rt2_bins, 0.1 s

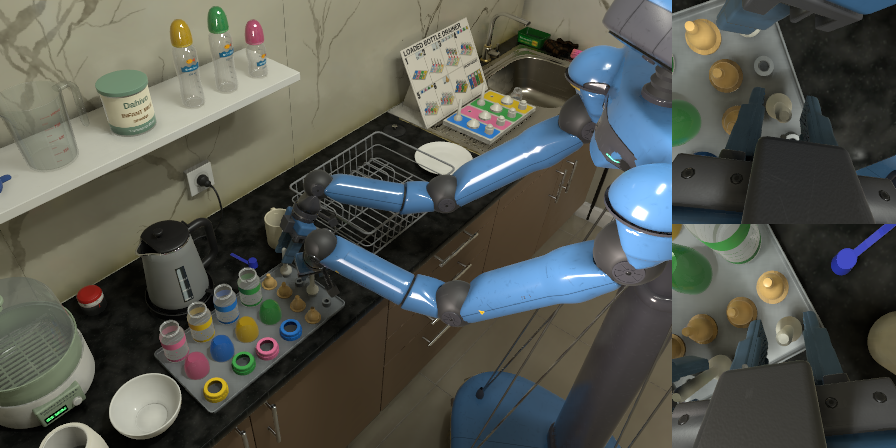R 770 -88 86, 39 28 -88, 58 -81 0, 36. L 685 -30 86, 21 -44 -88, -90 -43 0, 36. Base. Camera 455 963 1152, 12 -74 -66, -99 -15 -1

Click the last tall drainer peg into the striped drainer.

0 128 128 128 128 128 128 255 128 129 128 128 128 128 255 128 128 128
